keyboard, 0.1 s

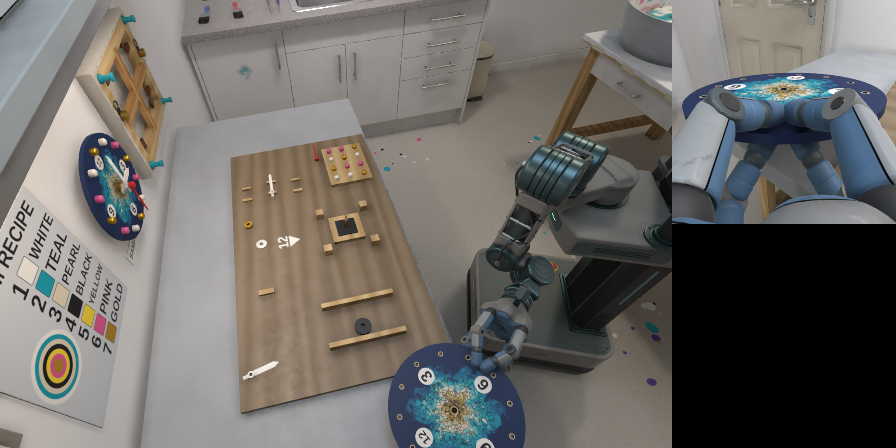R 245 759 244, -63 1 -77, -54 71 45, 9, tips 0 -11 155, 11 0 156, 0 18 152, -19 0 153. Base. Camera 839, -5 77 63, 100 6 0

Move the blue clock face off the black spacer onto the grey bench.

> d7 f1 s9 e1 x9
